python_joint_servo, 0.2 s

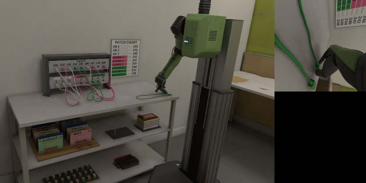R joints -55 39 94 -89 93, -100 -497 765, -74 -3 -67, 3 -100 0, 13, tips 15 27 124, 15 67 126, 6 43 74, -10 40 66. Torso joints 777. Base. Camera 1039 1069 1352, -46 -83 -30, -88 47 7
arm.servo_j([-0.952, 0.676, 1.646, -1.546, 1.623])
arm.gripper.move(0.013)
arm.move_thumb(0.015, 0.027, 0.124)
arm.move_index(0.015, 0.067, 0.126)
arm.move_middle(0.006, 0.043, 0.074)
arm.move_ring(-0.010, 0.040, 0.066)
torso.move(0.777)
base.move(0.000, 0.000, 0.000)

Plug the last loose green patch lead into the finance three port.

arm.servo_j([-0.952, 0.675, 1.647, -1.546, 1.623])
arm.gripper.move(0.012)
arm.move_thumb(0.015, 0.028, 0.124)
arm.move_index(0.015, 0.064, 0.126)
